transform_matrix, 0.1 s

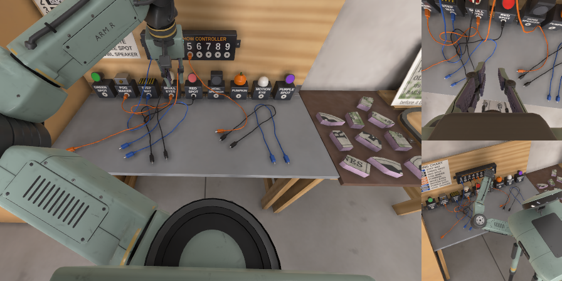R 695 127 246, 26 4 -96, 13 -99 0, 26. Base. Head 1 53. Camera 230 2 538, 60 1 -80, 2 -100 0
matrix: 0.956 0.132 0.261 0.695 0.127 -0.991 0.037 0.127 0.264 -0.002 -0.965 0.246; gripper: 0.026
base: 0.000 0.000 0.000
head: 0.022 0.926

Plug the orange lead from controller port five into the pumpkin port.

matrix: 0.874 0.423 0.238 0.694 0.408 -0.906 0.113 0.102 0.264 -0.002 -0.965 0.224
